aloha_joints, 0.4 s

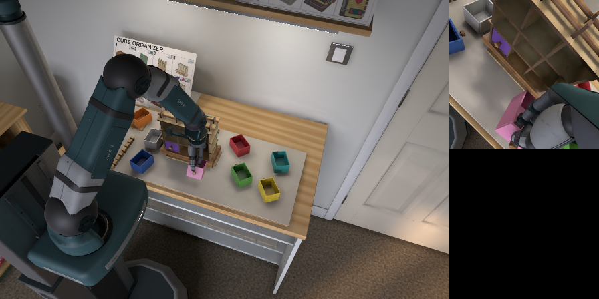R joints -73 38 113 25 -20, 186 412 141, 5 -53 -85, -3 85 -53, 0, tips 15 40 123, 22 53 125, 5 55 125. Torso joints 758. Base. Camera 510 -250 1108, -19 62 -76, 94 33 3
[-1.271, 0.655, 1.965, 0.431, -0.354, 0.00, 0.015, 0.040, 0.123, 0.022, 0.053, 0.125, 0.005, 0.055, 0.125, 0.758, 0.000, 0.000, 0.000]

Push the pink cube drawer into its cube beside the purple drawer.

[-1.266, 0.657, 1.963, 0.431, -0.360, 0.00, 0.016, 0.052, 0.119, 0.020, 0.043, 0.121, 0.005, 0.051, 0.123, 0.758, -0.061, 0.000, 0.000]
